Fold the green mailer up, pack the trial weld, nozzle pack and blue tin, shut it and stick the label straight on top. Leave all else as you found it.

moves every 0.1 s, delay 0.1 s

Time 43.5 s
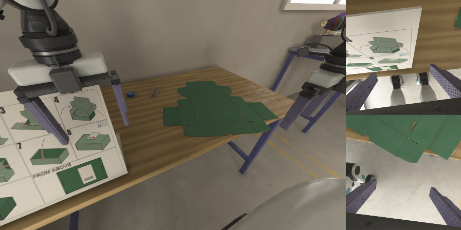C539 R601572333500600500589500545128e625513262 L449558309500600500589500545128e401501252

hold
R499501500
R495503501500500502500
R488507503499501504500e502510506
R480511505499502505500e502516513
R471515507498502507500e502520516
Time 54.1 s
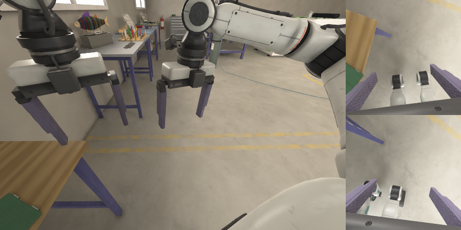C539 R503566328492600496589509545128e584515317 L448558308500600500589500545128e402501254

B500500582
B500500582
B500500582
B500500582
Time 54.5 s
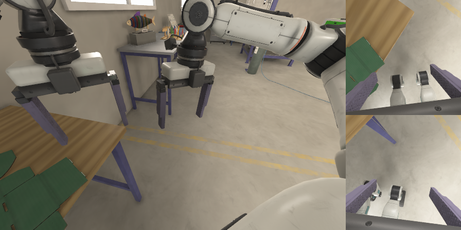C539 R503566328492600496589509545128e585515317 L448558308500600500589500545128e402501254

B500500581
B500500579
B500500576
B500500573
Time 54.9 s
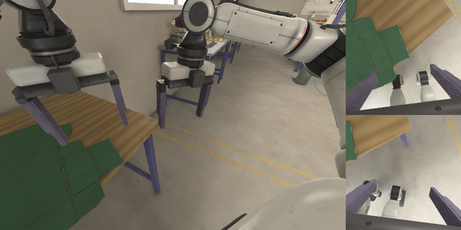C539 R503566328492600496589509545128e584515318 L448558308500600500589500545128e402501254

B500500569
B500500565
B500500561
L501500500 B500500556
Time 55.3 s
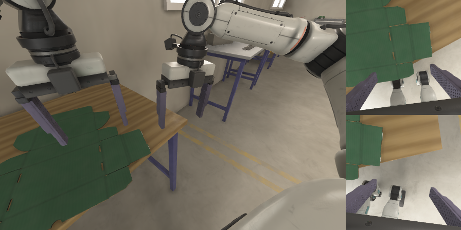C539 R503566328492600496589509545128e581515320 L448558308500600500589500545128e401501251

B500500550
R501500500 B500500544
B500500538
B500500532
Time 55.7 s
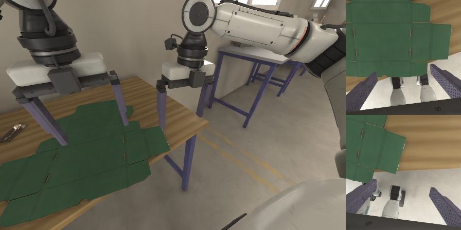C539 R503566328492600496589509545128e583515319 L449558309500600500589500545128e402501253

B500500525
B500500518
R501500500 L501500501 B500500511
hold
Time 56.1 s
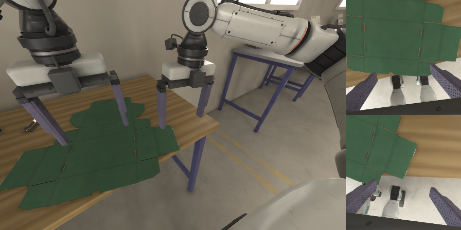C539 R503566328492600496589509545128e582515320 L449558309500600500589500545128e401501252

R501500500
hold
hold
R498502498500501500482 L497502499500500500486
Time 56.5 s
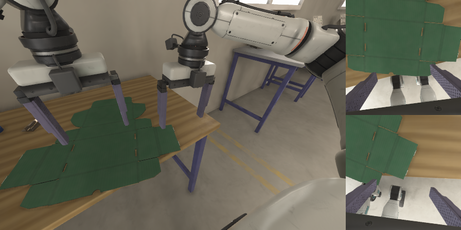C539 R504566328492600496589509545128e582515320 L449558309500600500589500545128e401501251

R485514489500504500500 L480514492500503499500
R472526479500506500464 L461527484501505498472
R464530473500507500500 L451531480501506497500
R463528471500508500475 L450528479501506498478
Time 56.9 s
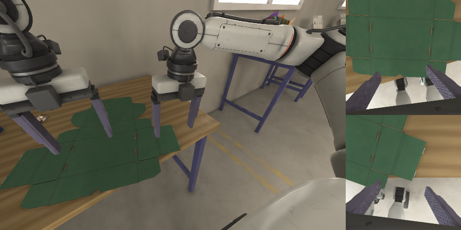C539 R497572324492600496591509541104e577516322 L440564305501600500591499542109e393505246

R464528472500509500500e463499508 L450526479500506498500e467519463
R466530473500508501500e464501506 L450526479500506498493e472518462
R474533480500507501500e472507505 L450528479500506498500e475520463
R484535488500506501500 L453530481501506498500
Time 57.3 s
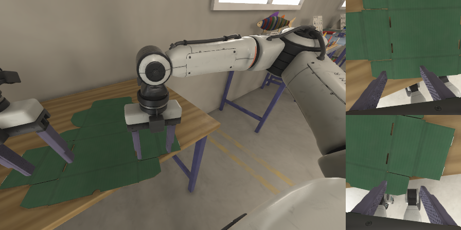C539 R480587310492600498596508528079e561516326 L415578295506600502595494532080e377514230

R493531495 L464538485501506499500
R498523498 L475543490501505499500
R500512500 L487537495
L496526498
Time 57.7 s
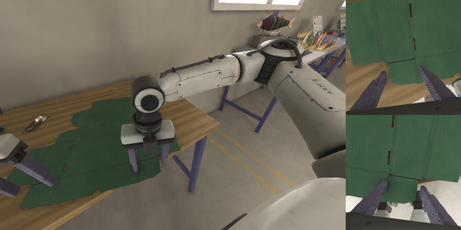C539 R477599308491600498597509524079e555522328 L401595289509600502597491524080e370525218

L500513500
hold
hold
R495499500 L506503503
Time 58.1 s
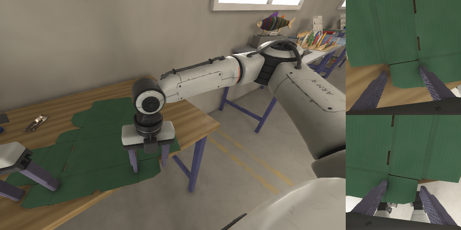C539 R477600308491600498597509524080e555522328 L400598290507600502597492524080e369527218

R490496500 L510501505
R492496500 L511500505
R497496501 L507498503
R498491501 L505493502
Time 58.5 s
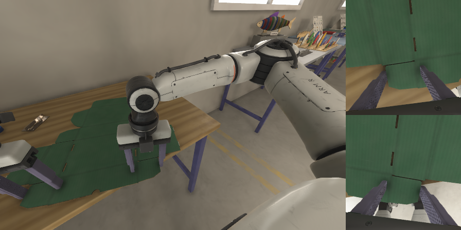C539 R475598308492600498597508524080e553522328 L402598290507600502597493524081e370527220

R496486500500500501500 L504486502e501493500
R493482499 L507481502e502489501
R491480498500500501492 L510479503500501498491
R487478497499500503500 L513478504501501497500
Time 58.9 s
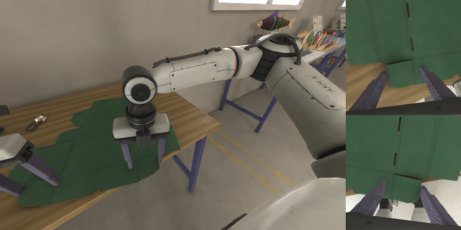C539 R474593308492600498597508524080e552519327 L403594291507600502597492524081e370524220

R484478496499500506477 L516478505502500495477
R480481495498500510500e504495499 L521481505502500491500
R478485495497500512475e508499500 L522485506503500487464
R477492494496500514500 L524491506504500485500
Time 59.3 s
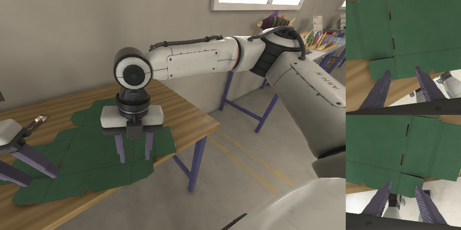C539 R468585307485599496596515523057e551516327 L410585292514599504596485523059e371522221

R475499493496500515494 L525499506504500485494
R475508494497500514500 L525508507503500486500
R475515494497500512500 L524515507503500488500
R477522494497500509500 L522522506503500491500
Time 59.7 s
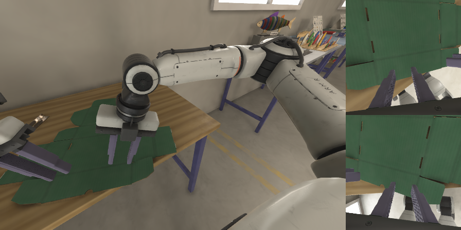C539 R456585304463592491590538522038e554521328 L422585295537592509590462522038e370526219

R481526495498500506500 L519526504502500494500
R489520497 L511520502e500507502
R497508499502500501500 L503508501501499501500e500499500
R505490502507502497500 L496490499504497507500e499490494
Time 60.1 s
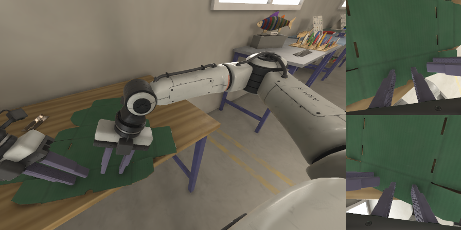C539 R449594302457589489587545521038e551529329 L428594297544589511587455521038e370532220

R512478503513505492497 L489477497507495513497e498483487
R518476504517505489500e483459491 L482476495509495517500e498480483
R523482506518505488500 L477482494510496519500e498484482
R528490508518504488495 L472490493510496519500e498488480
